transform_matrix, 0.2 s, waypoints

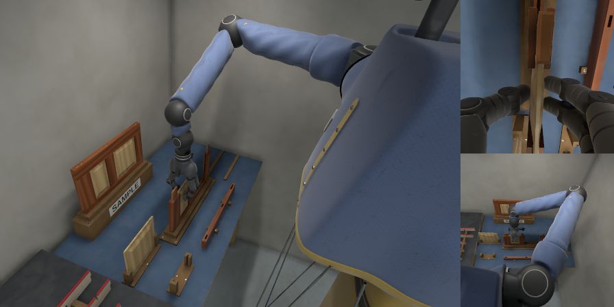R 598 -153 171, -2 0 -100, -100 4 2, 14, tips 0 -20 176, 15 17 178, -15 17 177. Base. Camera 246 601 972, 19 -80 -58, -95 -30 11
matrix: -0.038 -0.999 -0.017 0.598 -0.999 0.038 0.004 -0.153 -0.004 0.017 -1.000 0.171; gripper: 0.014; thumb: 0.000 -0.020 0.176; index: 0.015 0.017 0.178; middle: -0.015 0.017 0.177
base: 0.000 0.000 0.000

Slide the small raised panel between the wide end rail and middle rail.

matrix: -0.038 -0.999 -0.016 0.598 -0.999 0.038 0.005 -0.153 -0.004 0.016 -1.000 0.178; gripper: 0.028; thumb: 0.000 -0.028 0.176; index: 0.015 0.026 0.178; middle: -0.015 0.025 0.177
